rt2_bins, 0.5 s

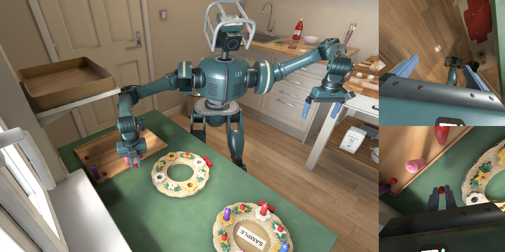R 511 -420 62, 0 0 -100, -29 96 0, 16. L 408 349 237, 0 0 -100, 0 -100 0, 110. Base. Camera 1138 -190 705, -82 0 -58, 0 100 -1

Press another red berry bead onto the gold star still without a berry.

0 106 196 130 128 128 128 255 128 128 128 128 128 128 0 128 128 128
